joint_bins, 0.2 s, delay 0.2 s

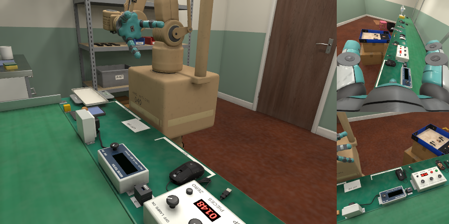R joints 3 8 159 81 99 18, 277 199 399, -10 98 -15, 95 5 -32, 133, tips 0 -79 120, 69 40 120, -69 40 120. Torso joints 141. Camera 660 924 431, -53 -76 -37, -83 56 3

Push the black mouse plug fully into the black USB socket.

95 147 128 107 120 145 204 128 134 127 123 126 127 133 126 127 128
